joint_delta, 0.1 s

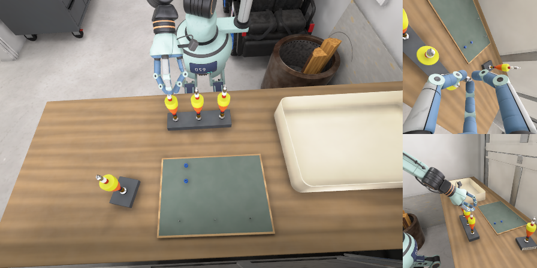R joints 22 -11 128 55 21 -6, 444 -113 225, 68 -1 -74, 36 -87 34, 12, tips 0 -15 146, 11 6 145, -12 8 146. Torso joints 206. Base. Camera 842 -24 689, -46 -1 -89, 5 100 -4

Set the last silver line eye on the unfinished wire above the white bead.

R513496507517508476498t500502500i500500501m501498499 B500500500
